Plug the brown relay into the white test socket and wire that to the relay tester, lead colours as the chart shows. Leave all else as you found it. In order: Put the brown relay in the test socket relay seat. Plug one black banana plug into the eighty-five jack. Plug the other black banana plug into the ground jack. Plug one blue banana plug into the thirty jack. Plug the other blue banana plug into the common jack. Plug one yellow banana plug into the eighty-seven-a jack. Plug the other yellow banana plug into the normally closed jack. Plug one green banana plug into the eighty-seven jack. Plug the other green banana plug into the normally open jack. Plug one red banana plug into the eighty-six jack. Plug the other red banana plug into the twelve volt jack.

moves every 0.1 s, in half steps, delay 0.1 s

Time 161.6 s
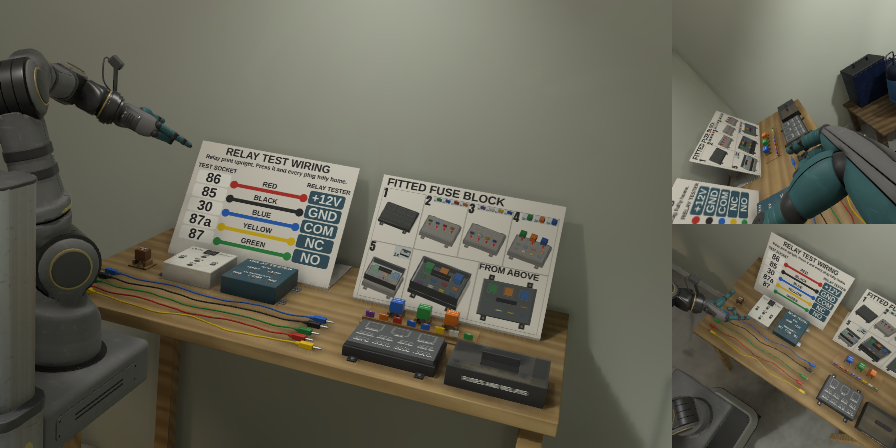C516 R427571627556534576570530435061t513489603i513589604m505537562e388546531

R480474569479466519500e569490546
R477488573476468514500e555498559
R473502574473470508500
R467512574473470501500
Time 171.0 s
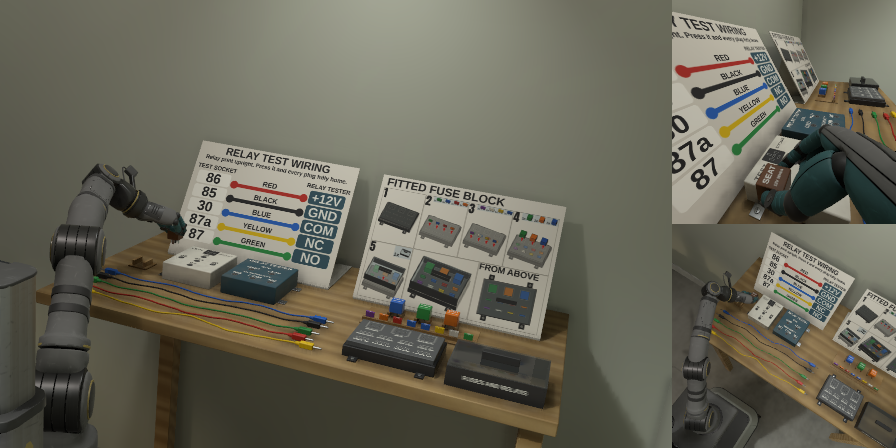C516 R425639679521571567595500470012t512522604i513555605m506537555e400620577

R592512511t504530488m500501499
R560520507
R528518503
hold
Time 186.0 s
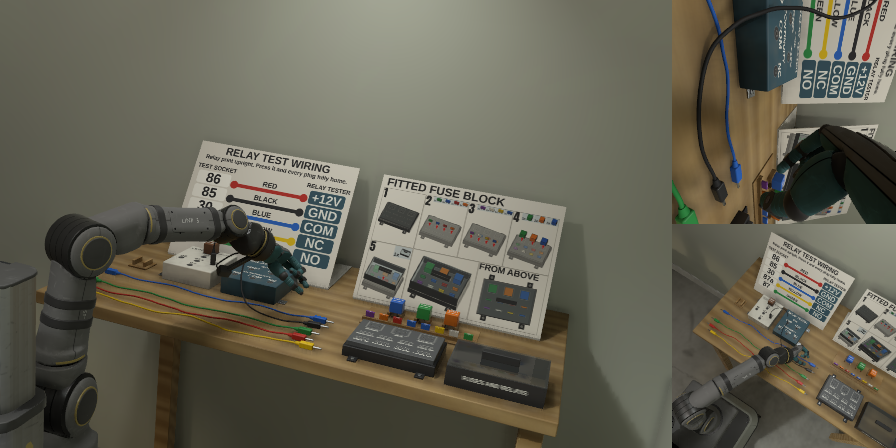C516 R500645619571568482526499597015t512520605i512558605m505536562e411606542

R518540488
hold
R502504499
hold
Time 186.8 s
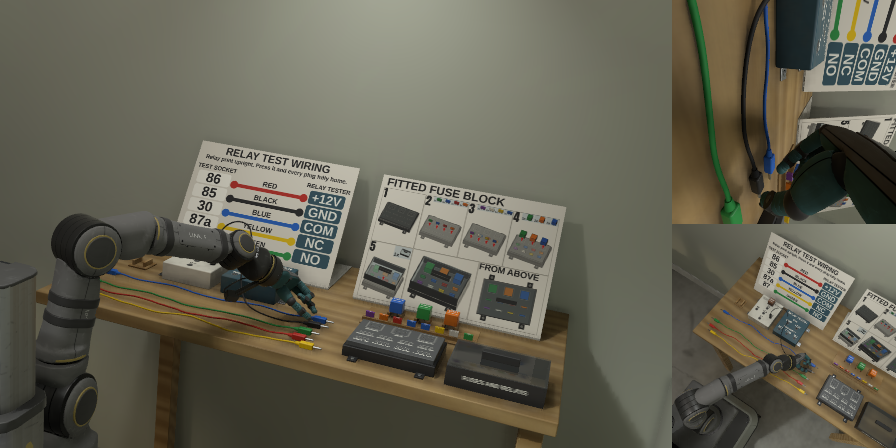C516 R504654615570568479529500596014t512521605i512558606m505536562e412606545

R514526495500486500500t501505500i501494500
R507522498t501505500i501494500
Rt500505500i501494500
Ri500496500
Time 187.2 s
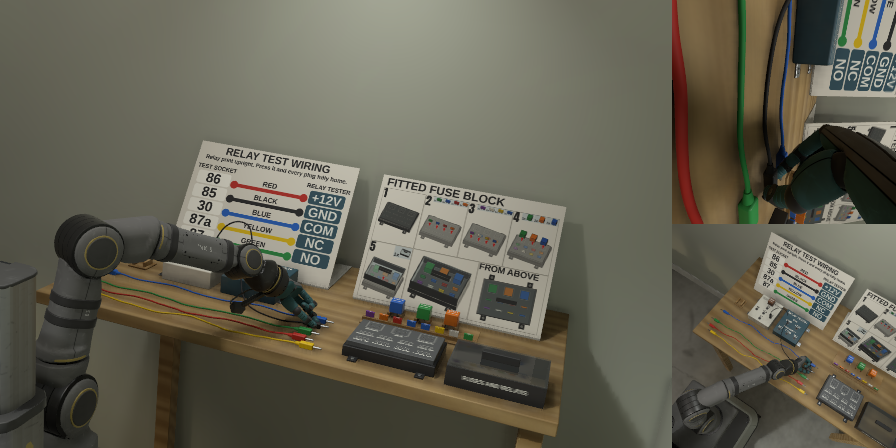C516 R507659614572568485521500598003t513528605i513550606m505537562e413606545

R501498502t501510497i502489496m500500499
R499480504505502505500t503519492i504480491m500500497
R496458509510506511500t504526487i506474485
R487434519519514523500i505475487m500500497
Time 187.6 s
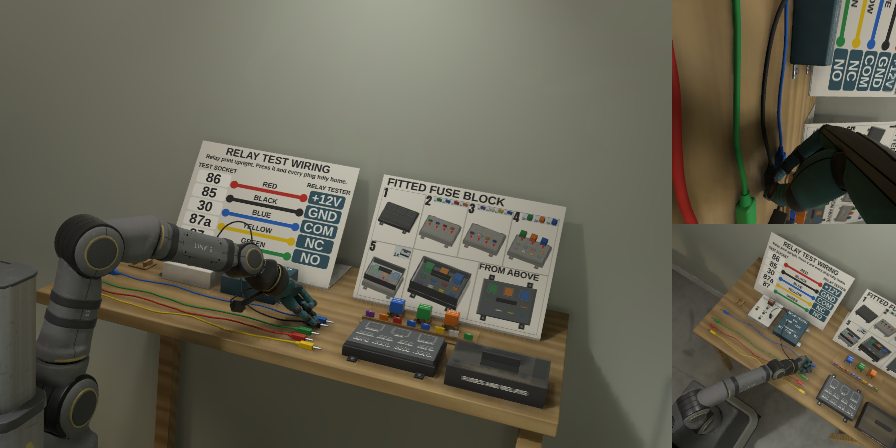C516 R507657615570569485521499598001t513529605i513548605m505537560e413606545

R480422530526520536500t503527488i505475487m500500497
R471418540534524544500
R466422545537526549500m500500497
R462432552539526549500
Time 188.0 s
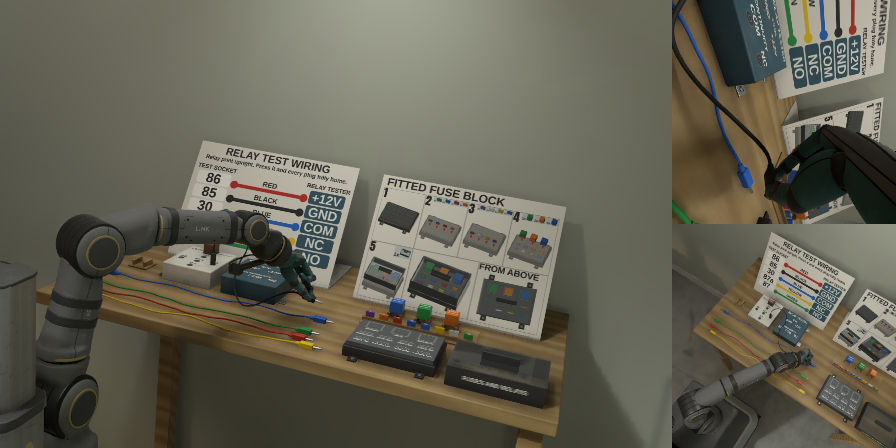C516 R502644620553584490534489593000t512530604i514548605m505537557e413607545

R457444557539526549500
R451458564539526549500t505526488i505474486m500500498
R446468567537526549500
R445476571537526551500
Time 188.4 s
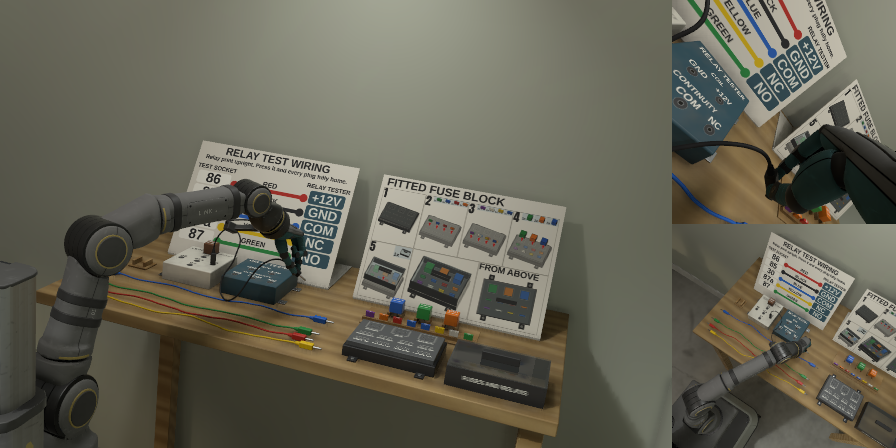C516 R495636629528596503550482585000t511530604i514548605m506537555e415608550

R442482572539526551500m500501498
R442484574539528549500
R440486572539528549500
R440488572539528549500
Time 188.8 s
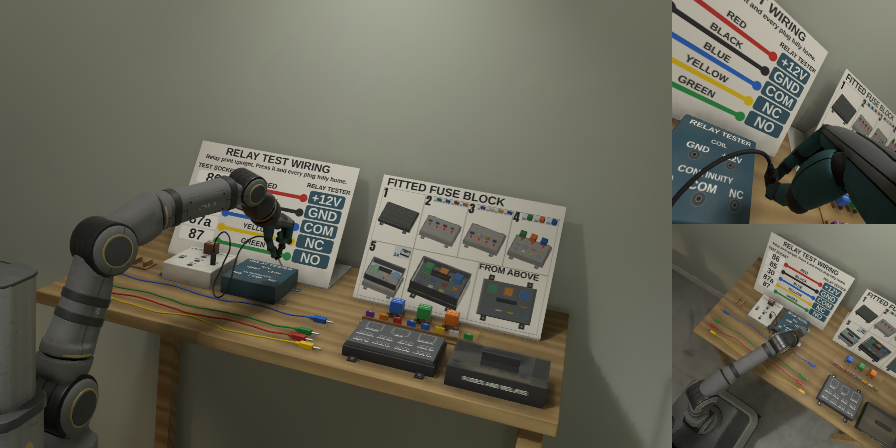C516 R482632644498597526571483569000t511530604i514548605m506538553e416609554

R443498568539526549500
R454520558538526547500
R465542547534524544500
R478554531528520536500t506526488
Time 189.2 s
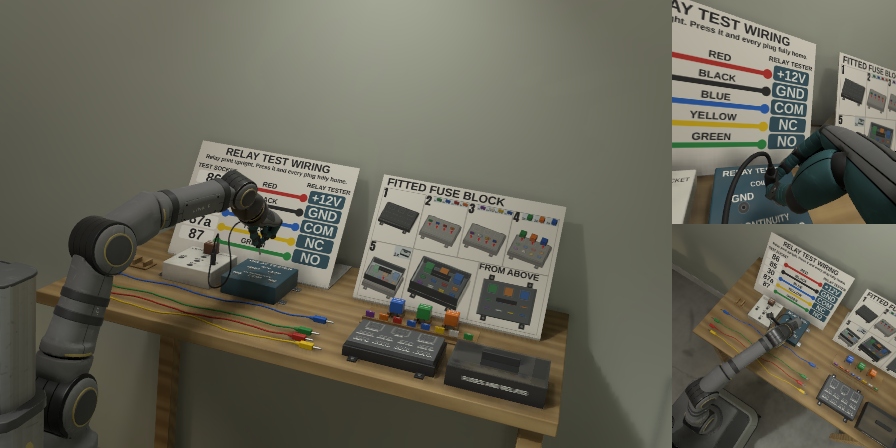C516 R472633656477584549584492553000t511530604i514548605m506538553e415609556

R487552519522514528500
R496536509513508516500
hold
hold
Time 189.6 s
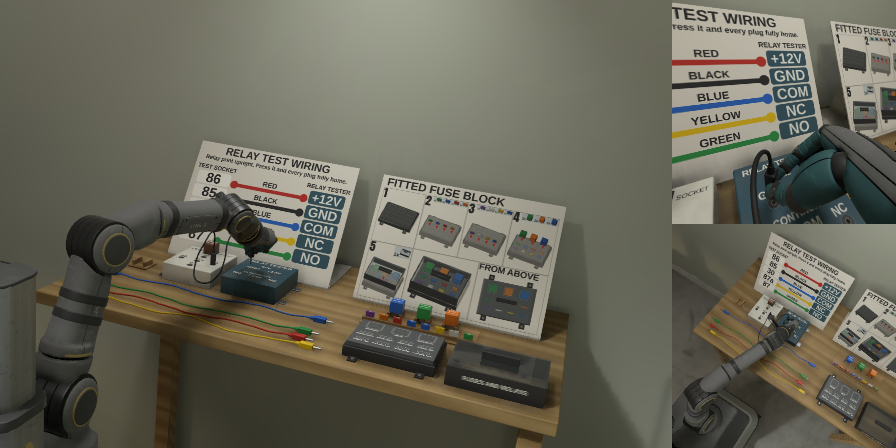C516 R469640660469573560589500546001t512530604i514548605m506538553e415609555

hold
hold
hold
hold
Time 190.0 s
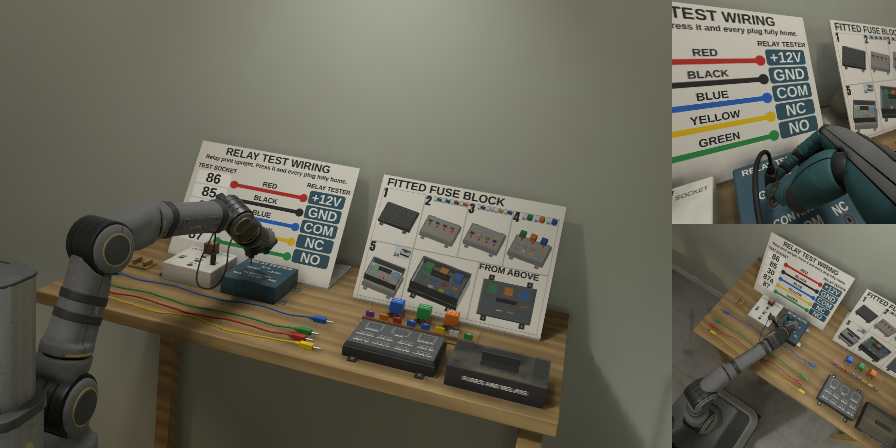C516 R469640660469573560589500545001t512530604i514548605m506538553e415609555

hold
hold
Rt506527488i505474487
hold
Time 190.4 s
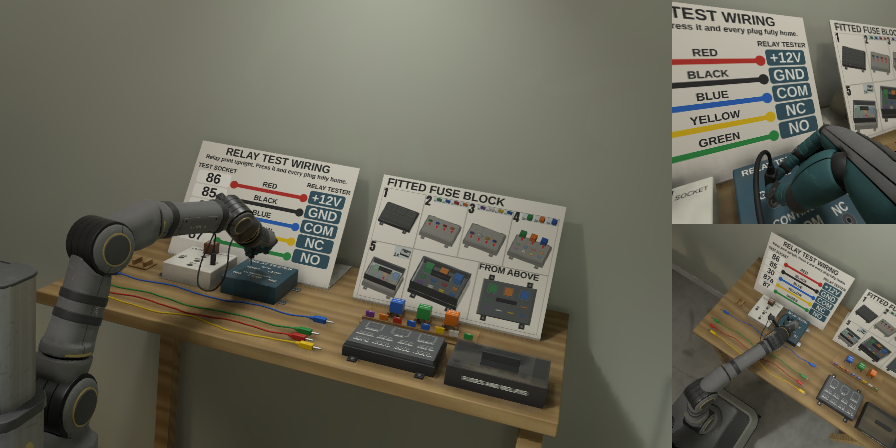C516 R469640660469573560589500545001t512530604i514548605m506538553e415609555

hold
hold
hold
hold
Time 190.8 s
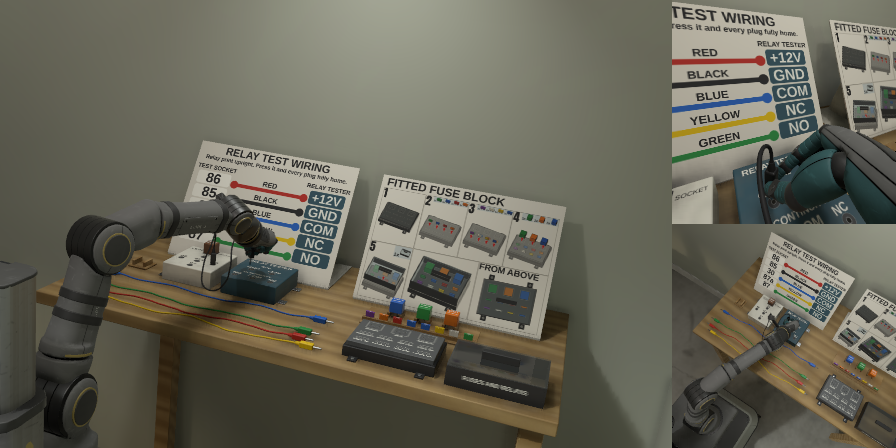C516 R469640660469573560589500545000t514530604i513549606m506538553e415609555

hold
hold
hold
hold
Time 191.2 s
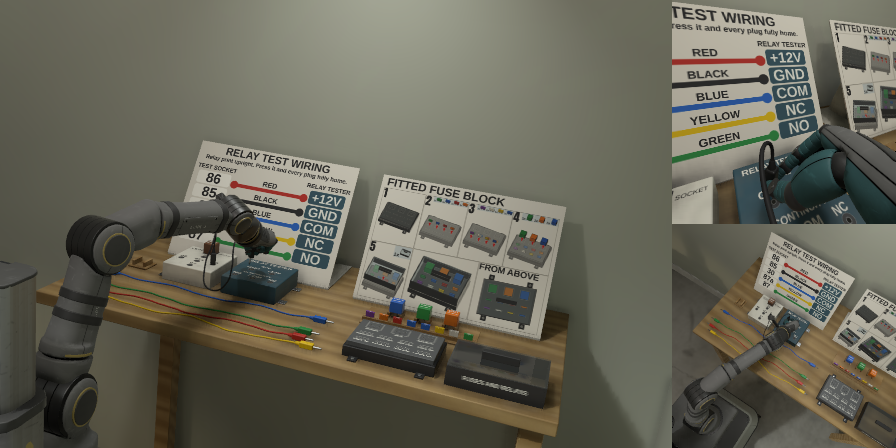C516 R469640660469573560589500545000t515531604i513549606m506538553e415609555

R502502500506500491500t502525488i506473485
R502504499510500484500
R502506499514500477500
R504508499514500477500
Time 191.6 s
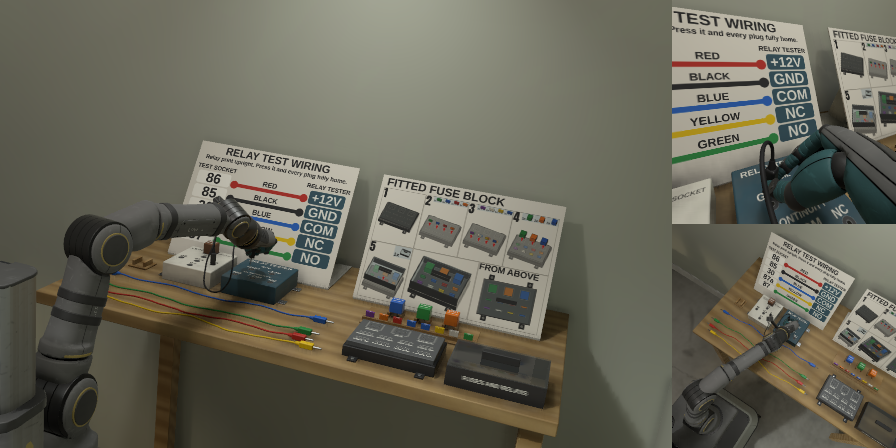C516 R470641660473573563589493545000t515530604i513548606m506538553e414609553

R504506499511500482500
hold
R500500500
hold
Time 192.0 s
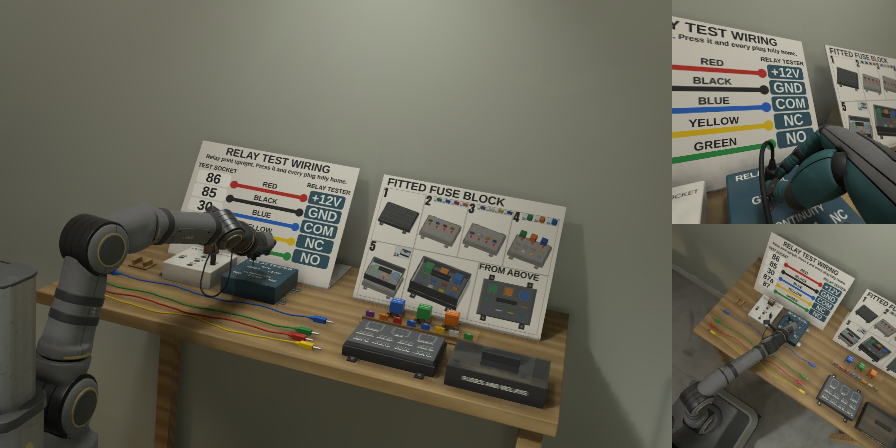C516 R471642660480571567588482545000t515530604i513548606m506538553e413608551

hold
hold
hold
Rt501525488
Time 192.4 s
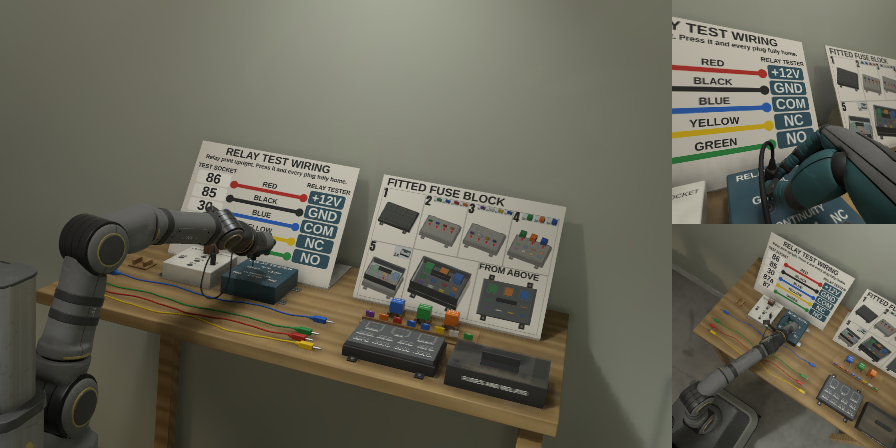C516 R470642660480571567588482545000t515530604i513548606m506538553e413608551

hold
hold
hold
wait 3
Rt500525488
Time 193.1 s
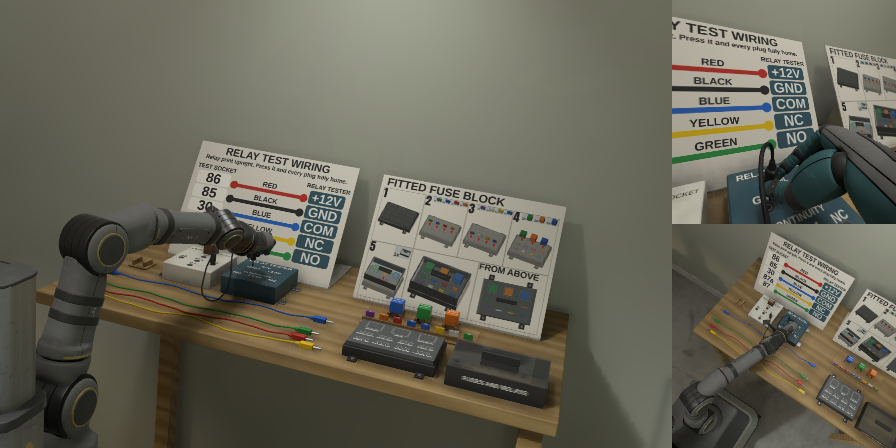C516 R470642660480571567588482545000t515530604i513548606m506538553e413608551

hold
hold
hold
hold
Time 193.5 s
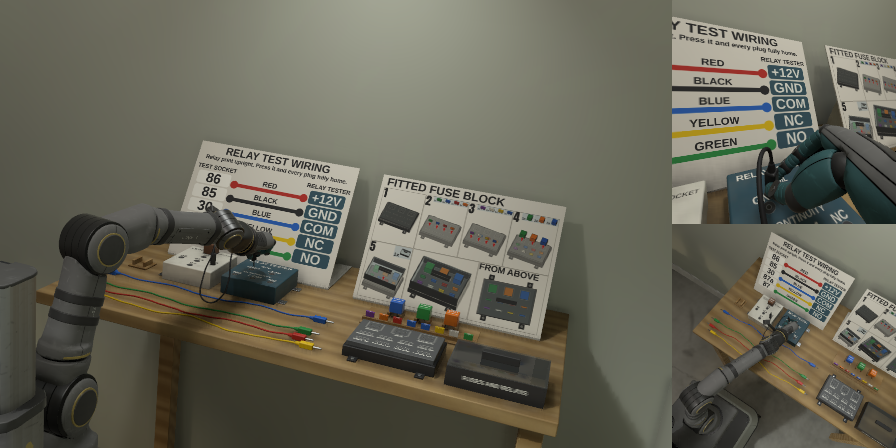C516 R470642660480571567588482545000t513530604i513548605m506538553e413608551

hold
hold
hold
Rt506526488
